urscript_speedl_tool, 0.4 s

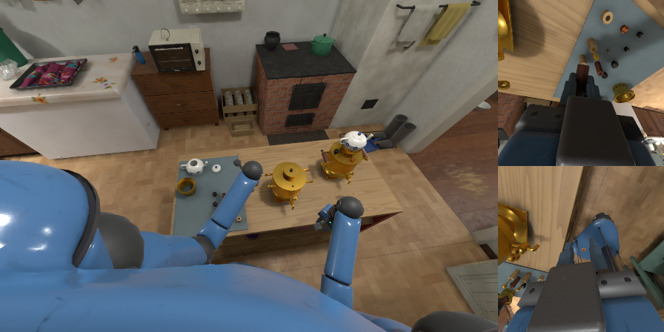R 319 779 230, -3 100 6, 60 6 -80, 32. L -28 768 391, -19 97 16, -91 -11 -40, 21. Base. Head 14 56. Camera 945, 0 83 56, 100 0 0

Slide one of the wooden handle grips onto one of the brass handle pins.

speedl(in_tool([-0.131, -0.199, 0.024, 0.12, -0.38, 0.48]), a=5) # right
rq_move(169) # right
speedl(in_tool([-0.016, -0.106, -0.037, 0.15, 0.63, 0.30]), a=5) # left
rq_move(255) # left
set_base([0.000, 0.000, 0.000])
set_head([0.00, 0.00])
